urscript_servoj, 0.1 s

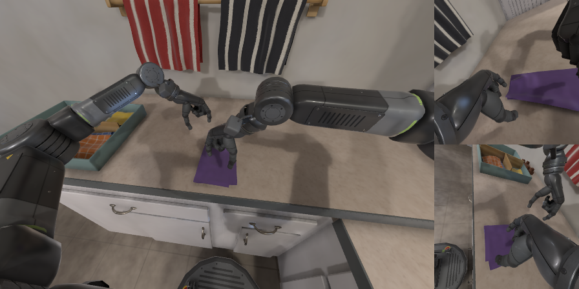R joints 107 28 -92 111 96 -56 33, 374 46 97, -19 4 -98, 55 83 -7, 44, tips 15 7 124, 15 86 126, 6 44 75, -10 40 66, -21 39 59. L joints 88 44 -71 83 106 -66 -15, 544 147 97, -9 -18 -98, -58 81 -10, 43, tips 15 -7 125, 15 -87 126, 6 -44 75, -10 -40 66, -21 -39 59. Torso joints 300. Base. Head 8 42. Camera 93 13 428, 71 10 -70, 14 -99 0
servoj([1.8686, 0.4811, -1.6048, 1.9456, 1.6717, -0.9805, 0.5802]) # right
rq_move(139) # right
set_thumb([0.015, 0.007, 0.124]) # right
set_index([0.015, 0.086, 0.126]) # right
set_middle([0.006, 0.044, 0.075]) # right
set_ring([-0.010, 0.040, 0.066]) # right
set_little([-0.021, 0.039, 0.059]) # right
servoj([1.5278, 0.7718, -1.2454, 1.4539, 1.8492, -1.1599, -0.2695]) # left
rq_move(140) # left
set_thumb([0.015, -0.007, 0.125]) # left
set_index([0.015, -0.087, 0.126]) # left
set_middle([0.006, -0.044, 0.075]) # left
set_ring([-0.010, -0.040, 0.066]) # left
set_little([-0.021, -0.039, 0.059]) # left
set_torso([0.300])
set_base([0.000, 0.000, 0.0000])
set_head([0.1391, 0.7316])

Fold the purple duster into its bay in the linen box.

servoj([1.8587, 0.5711, -1.6144, 1.9994, 1.6168, -0.9449, 0.7084]) # right
set_thumb([0.015, 0.006, 0.124]) # right
set_index([0.015, 0.087, 0.126]) # right
set_middle([0.006, 0.044, 0.074]) # right
set_little([-0.021, 0.040, 0.059]) # right
servoj([1.5404, 0.8153, -1.2706, 1.5426, 1.7882, -1.1251, -0.0482]) # left
rq_move(139) # left
set_middle([0.006, -0.044, 0.074]) # left
set_ring([-0.010, -0.040, 0.065]) # left
set_base([0.000, 0.000, 0.0001])
